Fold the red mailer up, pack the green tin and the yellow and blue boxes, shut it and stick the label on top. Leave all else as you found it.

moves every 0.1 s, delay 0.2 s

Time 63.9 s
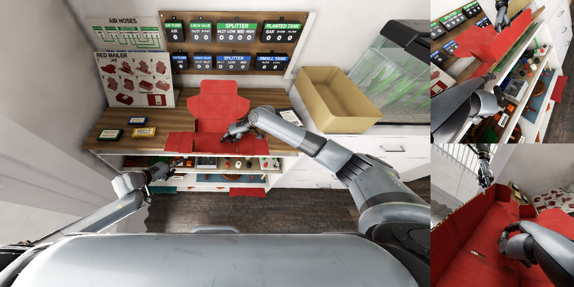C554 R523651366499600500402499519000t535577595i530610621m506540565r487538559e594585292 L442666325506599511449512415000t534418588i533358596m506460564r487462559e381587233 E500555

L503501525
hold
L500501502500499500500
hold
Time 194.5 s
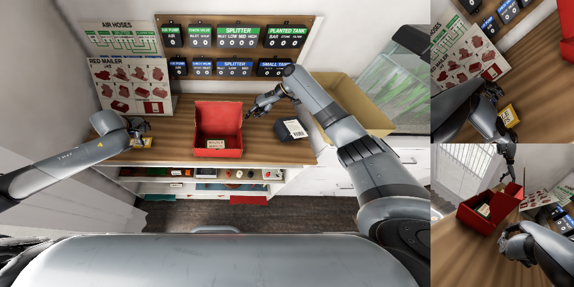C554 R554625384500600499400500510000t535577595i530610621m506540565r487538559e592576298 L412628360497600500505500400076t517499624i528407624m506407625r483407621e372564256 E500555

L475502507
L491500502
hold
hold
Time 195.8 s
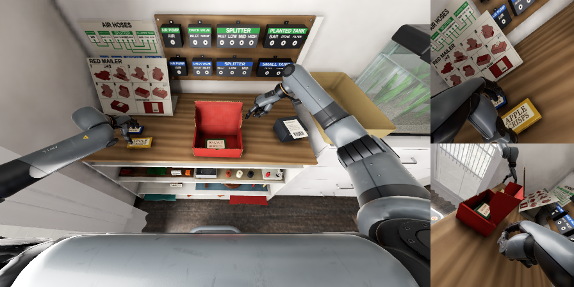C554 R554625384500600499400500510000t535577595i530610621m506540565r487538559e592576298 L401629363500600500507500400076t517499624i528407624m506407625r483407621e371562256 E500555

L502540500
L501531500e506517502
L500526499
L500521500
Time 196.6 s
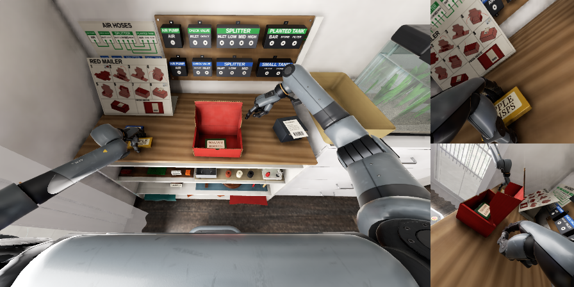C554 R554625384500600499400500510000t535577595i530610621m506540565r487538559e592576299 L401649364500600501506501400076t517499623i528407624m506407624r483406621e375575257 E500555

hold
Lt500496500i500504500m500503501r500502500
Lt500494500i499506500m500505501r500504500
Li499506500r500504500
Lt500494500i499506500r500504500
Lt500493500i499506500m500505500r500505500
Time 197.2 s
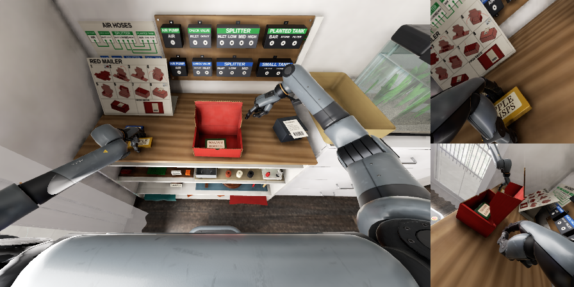C554 R554625384500600499400500510000t535577595i530610621m506540565r487538559e592576299 L401649364500600501506501400072t517498623i527412624m506408624r483409621e375575257 E500555

Li499506500
Lt500493500i499505500m500501500r500505500
Li500505500r500505500
Lt500493500r500505500
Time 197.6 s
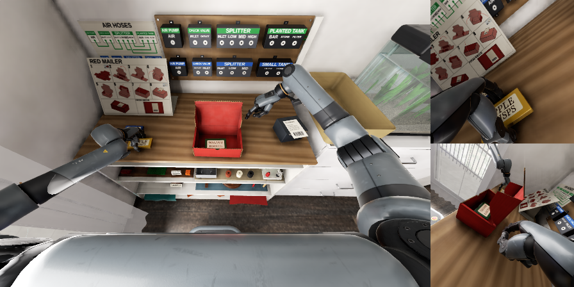C554 R554625384500600499400500510000t535577595i530610621m506540565r487538559e592576299 L402649364500600501505501400064t516495623i527417624m506410624r484414621e375575257 E500555

Lr500505500
Lt500494500i500505500r500505500
Lt501499500r500500499
Lt501498500i500501500m500500501r500500499
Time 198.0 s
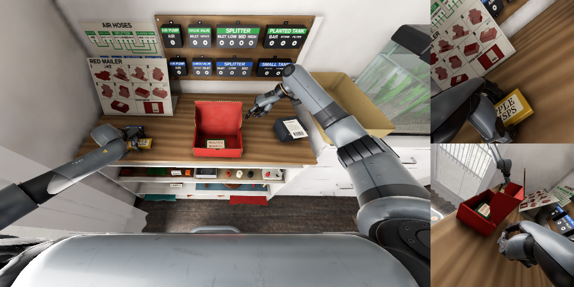C554 R554625384500600499400500510000t535577595i530610621m506540565r487538559e592576299 L402648364500600501505501400062t516492623i527418625m506410624r484420621e375575257 E500555

Lt501493500i500503500m500502500
Lt501488500i500506500m500503500r500501500
Lt501484499i499508499m500504500
L499505498r500502500
L499494499t501485499i499509499m500503500
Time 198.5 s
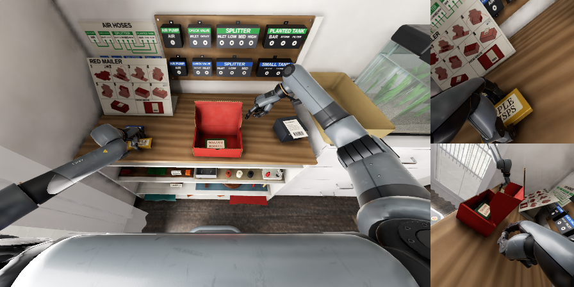C554 R554625384500600499400500510000t535577595i530610621m506540565r487538559e592576299 L402648364500600501505501400059t516490623i527418625m506412624r484420620e375575257 E500555

L499481499i499510499m500504500
L500465501
L500460499
L500472499
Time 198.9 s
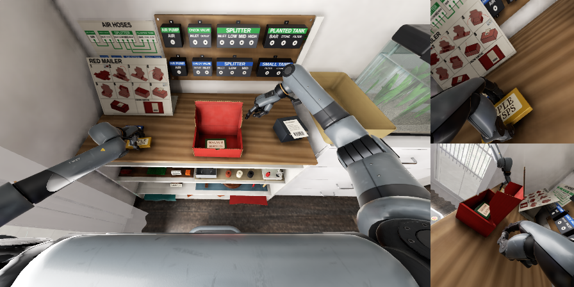C554 R554625383500600499400500510000t535577595i530610621m506540565r487538559e592576298 L402643363500600500506500400054t516488623i527419624m506416624r484419621e374570256 E500555

L500490500
L500500501
hold
hold
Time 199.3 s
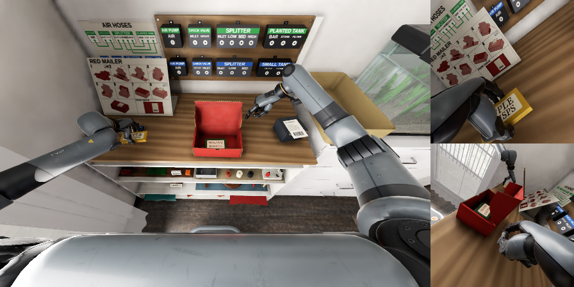C554 R554625384500600499400500510000t535577595i530610621m506540565r487538559e592576298 L402634363500600500506500400054t516488623i527419624m506416624r484419621e372565256 E500555

hold
hold
L500499500
hold
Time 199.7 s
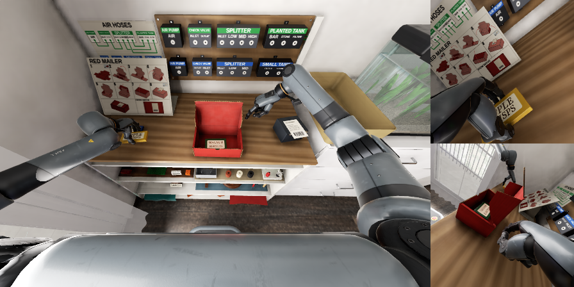C554 R554625384500600499400500510000t535577595i530610621m506540565r487538559e592576298 L402634363500600500505500400054t516488623i527419624m506416624r484419621e372565256 E500555

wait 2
L520496494
L540493489500501500500
L547491487500502500500e503507503
L547491487e504508506
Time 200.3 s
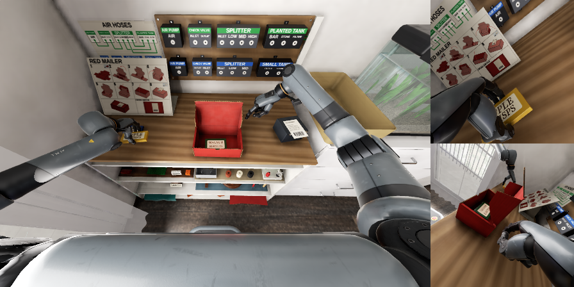C554 R554625384500600499400500510000t535577595i530610621m506540565r487538559e592576298 L408633362500600500505500400054t516488623i527419624m506416624r484419621e373567256 E500555

L547492488500502500500
L547492488
L547491488499502500500
L547492487
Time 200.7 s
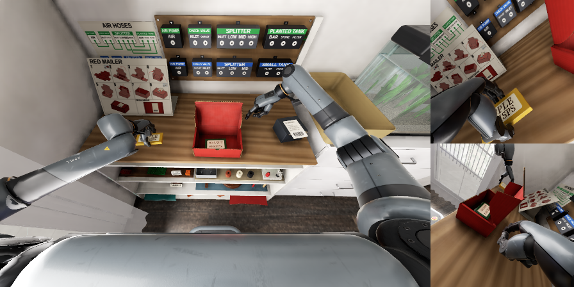C554 R554625384500600499400500510000t535577595i530610621m506540565r487538559e592576298 L428629356500600500503500400054t516488623i527419624m506416624r484419621e375573259 E500555

L547492487500502500500
L548492488
L547492490500502500500e518518523
L547494492e521517526
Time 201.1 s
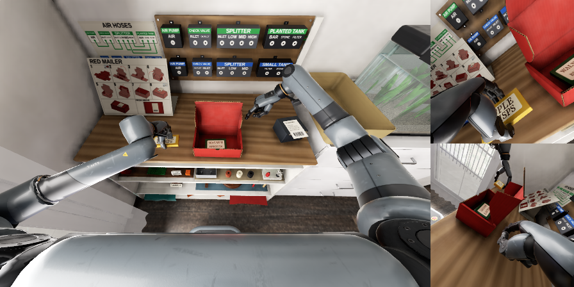C554 R554625384500600499400500510000t535577595i530610621m506540565r487538559e592576298 L449626350500600500500500400054t516488623i527419624m506416624r484419621e381582266 E500555

L548496497499502499500
L549498501
L549500503500502500500
L548500504
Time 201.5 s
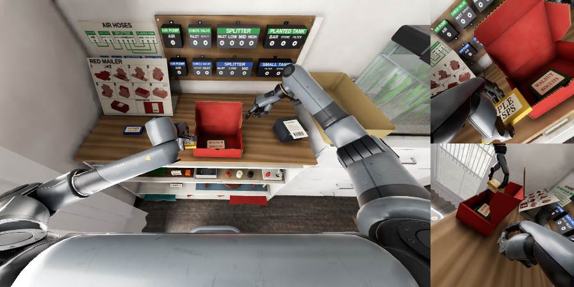C554 R554625384500600499400500510000t535577595i530610621m506540565r487538559e592576298 L472623347500600499498499400054t516488623i527419624m506416624r484419621e393590279 E500555

L547500506500502500500
L544500508e535504526
L535502513
L525504519
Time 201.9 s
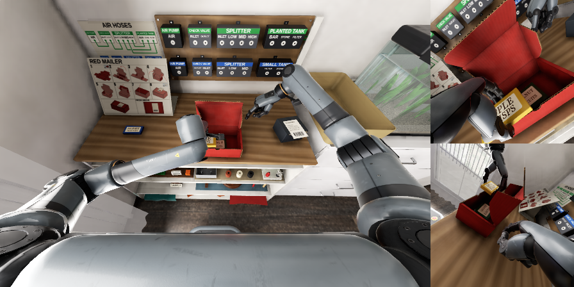C554 R554625384500600499400500510000t535577595i530610621m506540565r487538559e592576298 L490624349500600499496499400054t516488623i527419624m506417624r484419621e410594291 E500555

L516509519
L510515516
L505526511
L503534506
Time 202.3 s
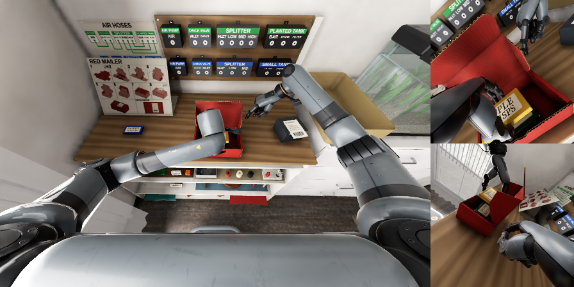C554 R554625384500600499400500510000t535577595i530610621m506540565r487538559e592576298 L501627357500600499496499400054t516488623i527419624m506417624r484419621e419594296 E500555

L501531502
L499523500e498504496
L499518499e498502497
L499515499
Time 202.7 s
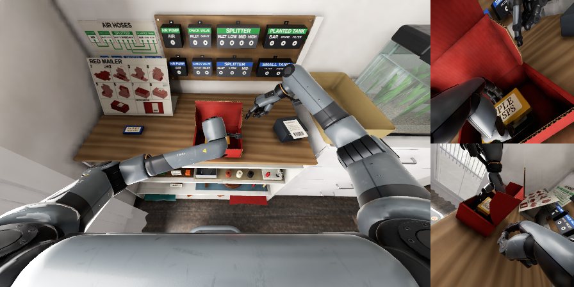C554 R554625384500600499400500510000t535577595i530610621m506540565r487538559e592576298 L502640359500600499496499400054t516488623i527419624m506417624r484419621e420597294 E500555

L500508500
L500503499
hold
hold
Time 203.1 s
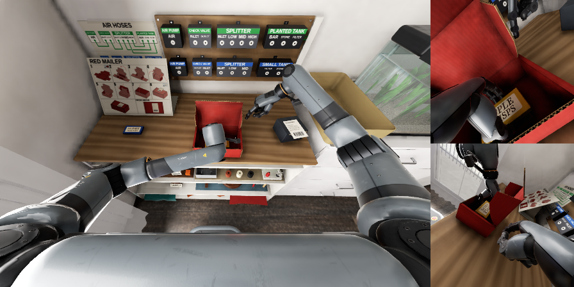C554 R554625384500600499400500510000t535577595i530610621m506540565r487538559e592576299 L502644360500600500496500400054t516488623i527419624m506417624r484419621e420598293 E500555

L500500500500500500500
hold
hold
hold
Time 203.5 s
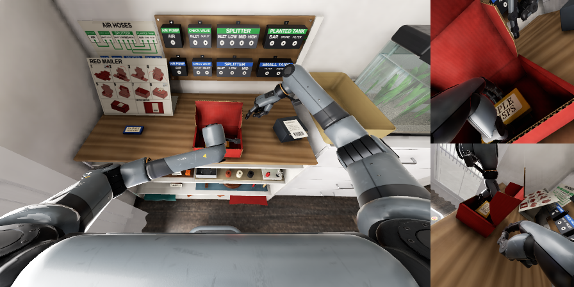C554 R554625384500600499400500510000t535577595i530610621m506540565r487538559e592576298 L502644359500600500496500400054t516488623i527419624m506417624r484419621e420598293 E500555

Lt502489499i499508500
Lt501495500i500503500r500501500
Lt500501500i500499500r500499500
Lm500499500
Lt500502500i500498500m500497500r500498500
Lt500502500i500498500r500497500
Lt500505500i500495500m500495500r500495500
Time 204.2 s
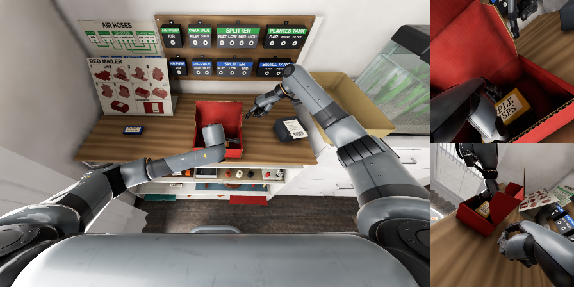C554 R554625384500600499400500510000t535577595i530610621m506540565r487538559e592576298 L502644359500600500496500400057t516490623i527417624m506416624r484418621e420598293 E500555

Lt500506500i501493500m500495500r499493500
Lt500504500m500497500
L500500500i500498500r500497500
L500499500
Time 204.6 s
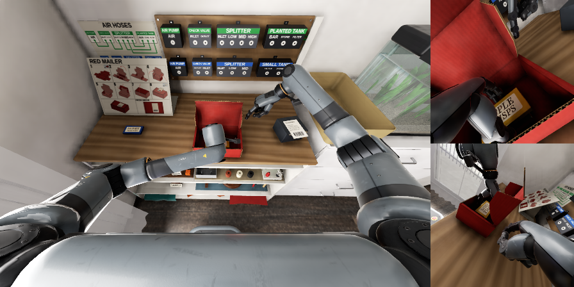C554 R554625384500600499400500510000t535577595i530610621m506540565r487538559e592576298 L502644359500600500496500400068t516495623i527411625m506411624r484412621e420598293 E500555

L500489500
L500477499
L499469498
L497466497
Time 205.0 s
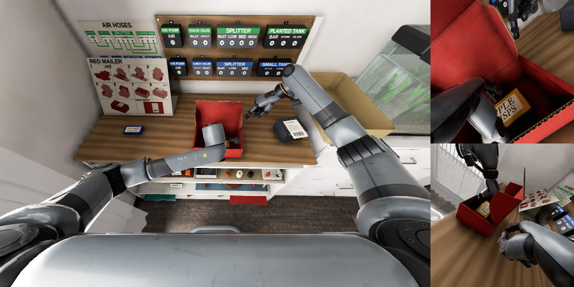C554 R554625384500600499400500510000t535577595i530610621m506540565r487538559e592576298 L502639359501600500496500400069t516496623i527410624m506410624r484411621e419597293 E500555

L491471491
L485479484e483495496
L478486479
L473490476
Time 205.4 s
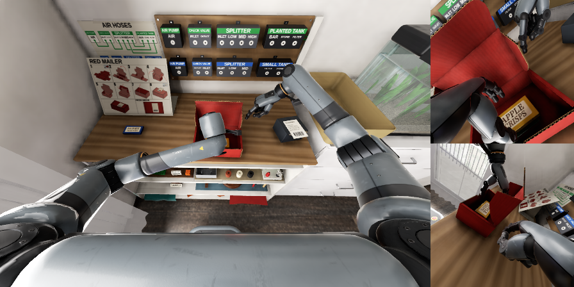C554 R554625384500600499400500510000t535577595i530610621m506540565r487538559e592576298 L499627356501600500496500400069t516496623i527410624m506410624r484411621e415594293 E500555

L467494480
L462497488
L457499494
L454500498e464483475
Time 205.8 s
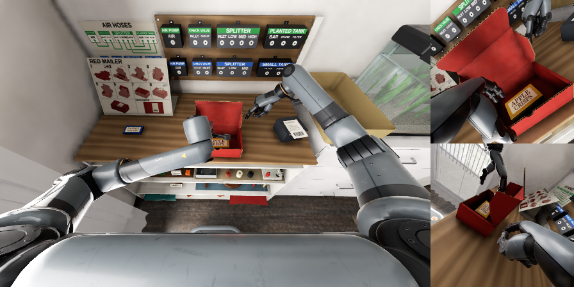C554 R554625384500600499400500510000t535577595i530610621m506540565r487538559e592576298 L486623348501600501496501400069t516496623i527410624m506410624r484411621e402593285 E500555

L452501499499500500500
L453500499
L469500499
L489500499
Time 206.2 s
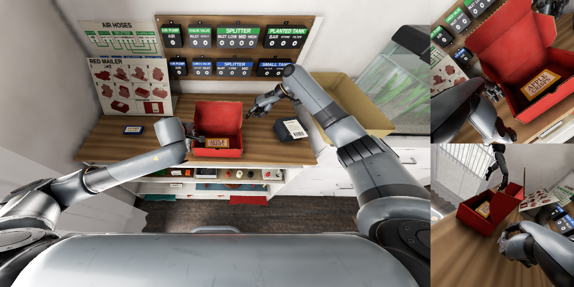C554 R554625384500600499400500510000t535577595i530610621m506540565r487538559e592576298 L466623347501600500495500400069t516496623i527410624m506410624r484411621e386585272 E500555

L499500500
hold
hold
hold
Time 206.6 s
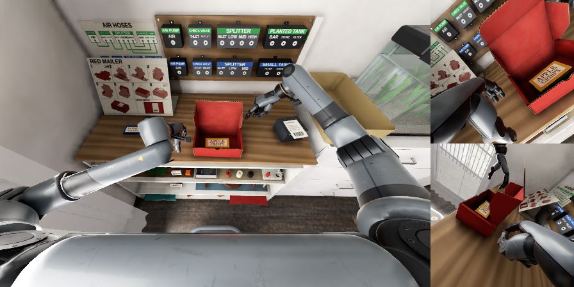C554 R554625384500600499400500510000t535577595i530610621m506540565r487538559e592576298 L461623346501600500495500400069t516496623i527410624m506410624r484411621e384584270 E500555

hold
L500500500
hold
hold
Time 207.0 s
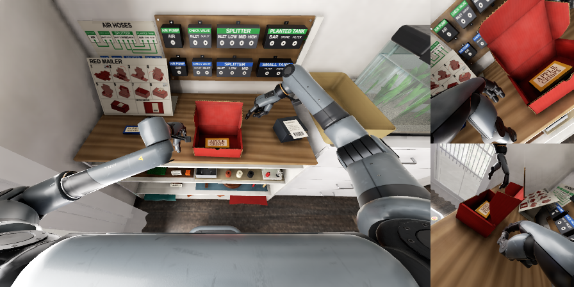C554 R554625384500600499400500510000t535577595i530610621m506540565r487538559e592576298 L461623347500600500495500400069t516496623i527410624m506410624r484411621e384584271 E500555

L481502509t501501500i500499500m500499500r500499500
L463503518t501507500i501494500m500494500r499493500
L456504521t500508500i501492500m500492500r499492500
L457503521t500506500
L457503521e489481493
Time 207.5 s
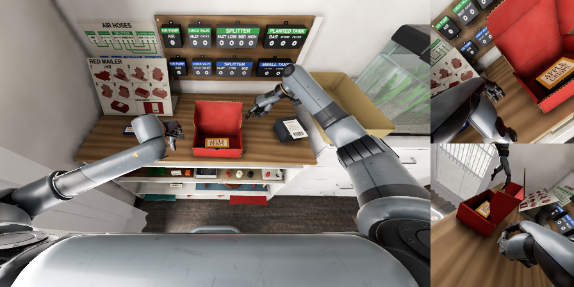C554 R554625384500600499400500510000t535577595i530610621m506540565r487538559e592576298 L451624352500600500495500400077t517500623i528407625m506407624r483406621e380579267 E500555

L458502522e491482495
L458502522e494486497
L458503521500499500500e495488498
L457503521
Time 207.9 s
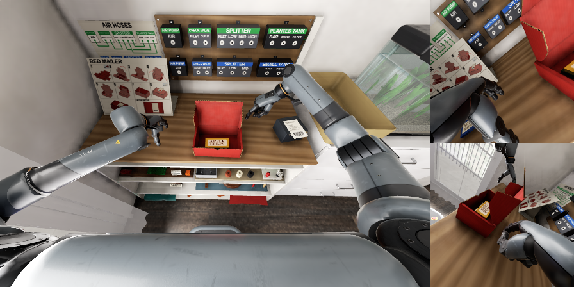C554 R554625384500600499400500510000t535577595i530610621m506540565r487538559e592576298 L432626362500600499495499400085t517504623i528403625m506402624r483403621e376572264 E500555

L457503521
L458503521
L459503521
L458503521
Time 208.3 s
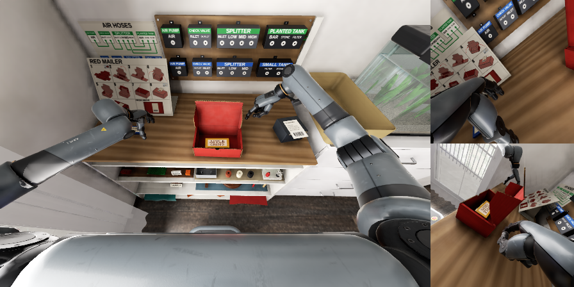C554 R554625384500600499400500510000t535577595i530610621m506540565r487538559e592576298 L413627371501600499496499400085t517504623i528403625m506402624r483403621e375568266 E500555

L458503520
L458503521
L462503519
L477502511
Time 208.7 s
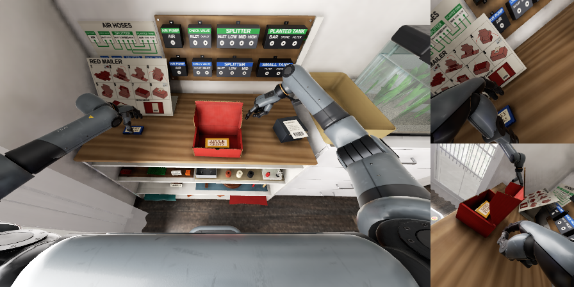C554 R554625384500600499400500510000t535577595i530610621m506540565r487538559e592576298 L395629381501600499496499400085t517504623i528403625m506402624r483403621e377567270 E500555

L492500504
L500499500
hold
hold
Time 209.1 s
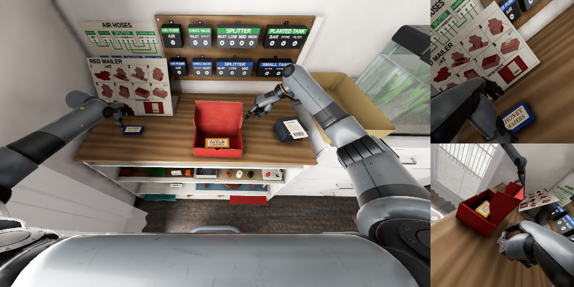C554 R554625384500600499400500510000t535577595i530610621m506540565r487538559e592576298 L386629385500600499496499400085t517504623i528403625m506402624r483403621e378568273 E500555

hold
L498520502500501500500t500499500i500501500m500501500r500501500
L497538504500502500500
L497539503500502500500
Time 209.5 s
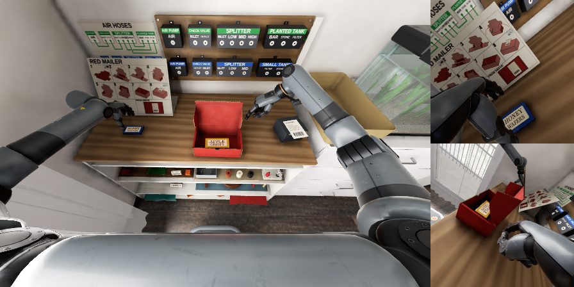C554 R554625384500600499400500510000t535577595i530610621m506540565r487538559e592576298 L386630386500600500496500400085t517504623i528403625m506402624r483403621e378569274 E500555

L498531502
L500526500
L500521499
L500512499
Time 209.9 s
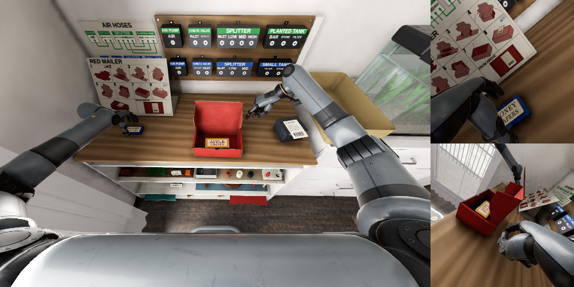C554 R554625384500600499400500510000t535577595i530610621m506540565r487538559e592576298 L385646387501600499494499400083t517503623i528404625m506403624r483403621e383576276 E500555

Lm500500501
L500506499499500500500
Lm500500502
Lt500496500i500504500m500504501r500504500
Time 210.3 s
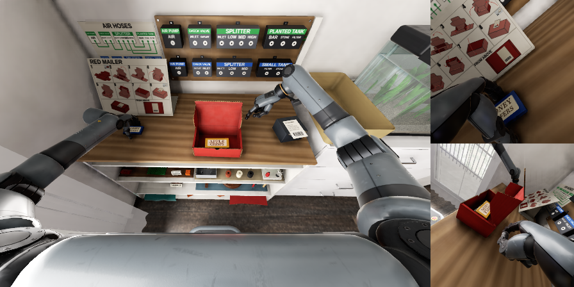C554 R554625384500600499400500510000t535577595i530610621m506540565r487538559e592576299 L385649387500600501494501400083t517503623i528404625m506404623r483403621e383578277 E500555

Lt500494500i499506500m500506501r501506500
Lt500494500
Lt500493500i499506500r501506500
Lt500493500i499506500r501506500
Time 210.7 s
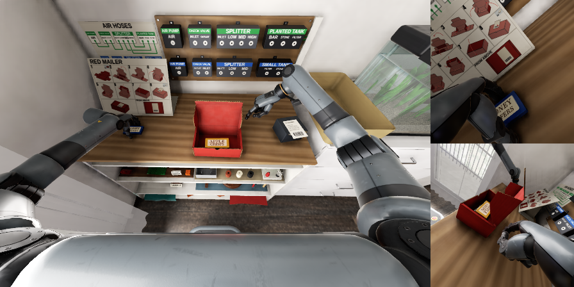C554 R554625384500600499400500510000t535577595i530610621m506540565r487538559e592576299 L385649388500600502493501400077t517501623i528408625m506405624r483408621e383578277 E500555

Lt500493500i499506500r501506500
Lt500493500i499506500m500501500r501505500
Lt500493500i499506500r500505500
Li499505500r500505500
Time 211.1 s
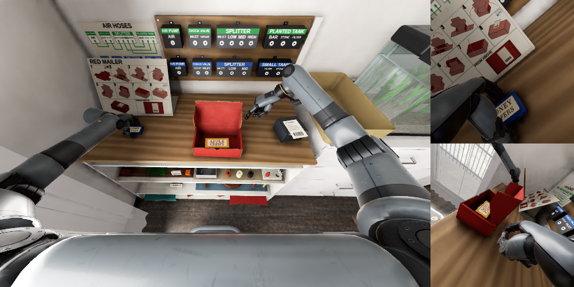C554 R554625384500600499400500510000t535577595i530610621m506540565r487538559e592576299 L385649388500600501493501400069t517496623i527415625m506406624r484415621e383578277 E500555

Lt500493500i499505500r500505500
Lt500493500r500505500
Lr500505500
Lt501494501r500505500
